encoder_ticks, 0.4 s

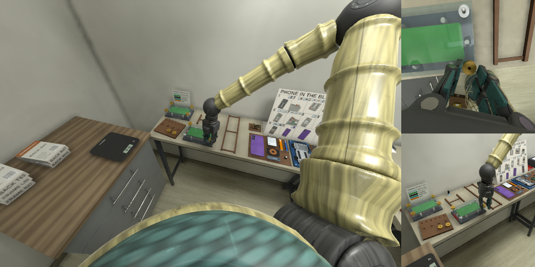R joints 134 39 26 124 -76 -47 -61, 602 -248 70, 0 -1 -100, -86 -51 0, 32. Torso joints 664. Base. Head -19 46. Camera 126 -26 663, 66 -23 -72, -33 -95 0
3567,2494,2341,3458,1188,1511,1358,32,664,0,0,2048,1832,2571

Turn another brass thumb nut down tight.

3563,2501,2338,3431,1205,1503,1323,31,664,0,0,2048,1834,2571
